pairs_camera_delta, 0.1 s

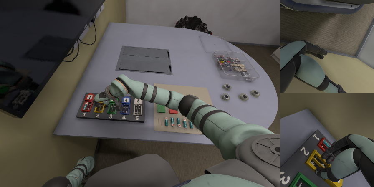R -196 64 573, -16 56 81, -99 -14 -10, 20, tips 13 23 104, 18 55 105, 3 56 105. L -342 599 608, -35 78 -52, -16 -59 -79, 81, tips 13 10 103, 18 -89 104, 3 -90 105. Base. Head -17 46. Camera 1326, 5 -58 -81

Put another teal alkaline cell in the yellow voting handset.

R: position x=+56 y=+9 z=-3 rotation rx=-0.6 ry=+0.7 rz=-0.7 grip=+1 thumb thumb_x=+0 thumb_y=+0 thumb_z=+0 index index_x=+1 index_y=+0 index_z=+0 middle middle_x=+0 middle_y=+0 middle_z=+1 | L: position x=+0 y=+0 z=+0
